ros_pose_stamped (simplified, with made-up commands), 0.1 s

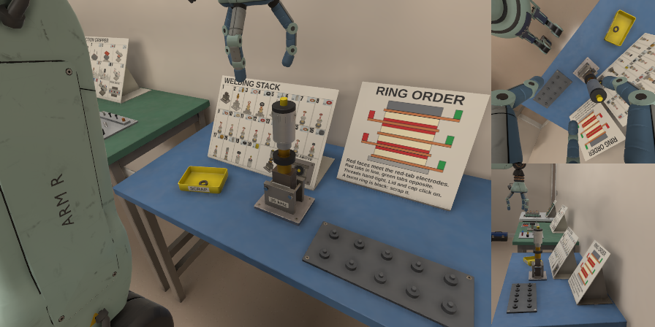R 372 52 430, 0 -1 -100, 98 19 0, 100, tips 0 -58 147, 50 29 147, -50 29 147. Base. Camera -42 -220 559, 66 50 -57, 55 -83 -8
pose: {position: {x: 0.3723, y: 0.0523, z: 0.4301}, orientation: {x: 0.635, y: 0.773, z: -0.003, w: 0.001}}
gripper: {position: 0.1004}
thumb: {thumb_x: 0.0000, thumb_y: -0.0582, thumb_z: 0.1468}
index: {index_x: 0.0504, index_y: 0.0291, index_z: 0.1469}
middle: {middle_x: -0.0503, middle_y: 0.0292, middle_z: 0.1468}
base: {forward: 0.0000, left: 0.0000, turn_left: 0.000}

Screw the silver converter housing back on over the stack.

finished: true
